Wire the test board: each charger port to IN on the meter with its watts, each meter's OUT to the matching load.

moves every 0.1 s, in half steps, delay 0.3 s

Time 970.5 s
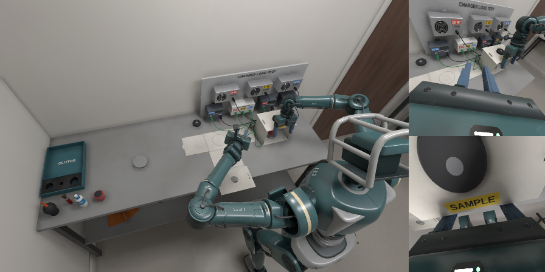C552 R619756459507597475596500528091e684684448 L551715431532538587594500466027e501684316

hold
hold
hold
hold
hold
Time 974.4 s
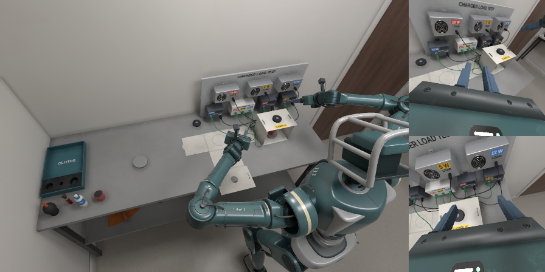C552 R638711485480570569596500528091e722671433 L551715432532538587594500466027e501684316

done
